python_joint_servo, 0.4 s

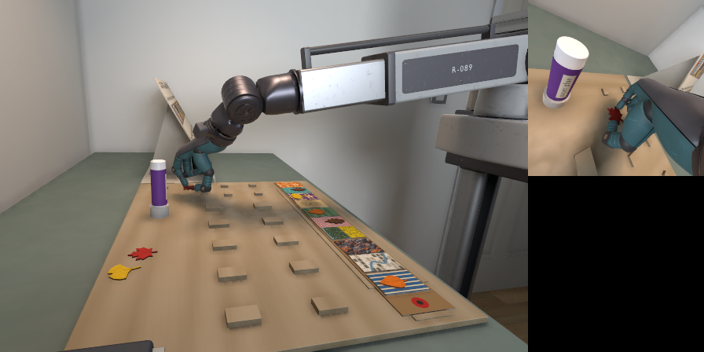R joints 9 79 146 -34 -56 62, 733 -191 892, 2 -3 -100, 54 -84 4, 9, tips 18 26 105, 17 67 106, 7 33 73, -8 29 66, -17 31 59. Torso joints 706. Base. Camera 830 454 1100, -37 -89 -26, -93 36 5
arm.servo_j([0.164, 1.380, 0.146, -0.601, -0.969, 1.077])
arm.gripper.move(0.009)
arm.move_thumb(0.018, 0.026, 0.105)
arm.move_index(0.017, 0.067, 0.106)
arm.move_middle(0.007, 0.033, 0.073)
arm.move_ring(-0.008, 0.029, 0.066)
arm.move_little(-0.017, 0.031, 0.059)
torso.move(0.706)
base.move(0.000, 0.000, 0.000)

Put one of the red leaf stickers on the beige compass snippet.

arm.servo_j([0.209, 1.365, 0.096, -0.413, -0.785, 0.692])
arm.gripper.move(0.000)
arm.move_thumb(0.018, 0.030, 0.103)
arm.move_index(0.019, 0.062, 0.103)
arm.move_ring(-0.008, 0.029, 0.064)
arm.move_little(-0.016, 0.031, 0.060)
